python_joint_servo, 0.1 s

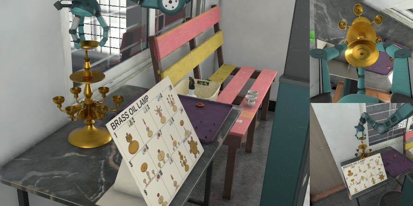R joints -23 44 73 37 -98 123, 549 268 369, 0 0 -100, 2 -100 0, 76, tips 0 -45 152, 40 23 152, -41 24 152. Torso joints 823. Base. Camera -355 1245 718, 49 -77 -40, -84 -55 3
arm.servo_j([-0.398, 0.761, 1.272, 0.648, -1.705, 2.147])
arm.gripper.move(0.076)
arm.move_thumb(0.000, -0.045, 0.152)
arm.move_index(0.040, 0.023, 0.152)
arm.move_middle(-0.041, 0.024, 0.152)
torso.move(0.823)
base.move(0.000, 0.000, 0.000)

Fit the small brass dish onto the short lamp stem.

arm.servo_j([-0.398, 0.768, 1.242, 0.646, -1.682, 2.130])
arm.gripper.move(0.061)
arm.move_thumb(0.000, -0.010, 0.139)
arm.move_index(-0.005, 0.000, 0.130)
arm.move_middle(0.004, -0.001, 0.130)
